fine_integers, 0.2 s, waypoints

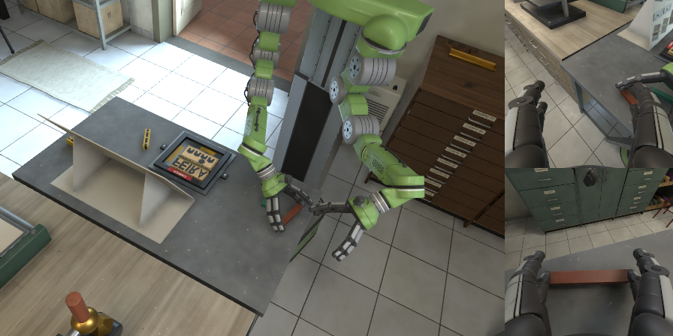R 454 264 34, 1 81 -59, 100 -2 0, 126, tips 18 -74 147, 18 74 147, -18 68 148, -18 -69 148. L 504 394 138, 69 -40 -60, -51 -86 0, 126, tips 18 74 147, 18 -74 147, -18 -76 146, -18 76 146. Base. Camera 1149 512 1007, -57 -36 -74, -65 75 14
45414,26450,3382,-16758,-16468,-8464,12610,1842,-7353,14694,1842,7433,14676,-1842,6799,14804,-1842,-6912,14829,50428,39414,13756,25280,-6867,12607,12610,1842,7445,14710,1842,-7412,14680,-1842,-7563,14618,-1842,7609,14603,0,0,0

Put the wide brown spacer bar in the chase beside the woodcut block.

45491,26450,5695,-16745,-16470,-8481,12610,1842,-7279,14671,1842,7335,14692,-1842,4430,15228,-1842,-4673,15291,50435,39501,13769,25281,-6868,12610,12610,1842,7434,14715,1842,-7350,14703,-1842,-7516,14628,-1842,7698,14581,20,51,-11
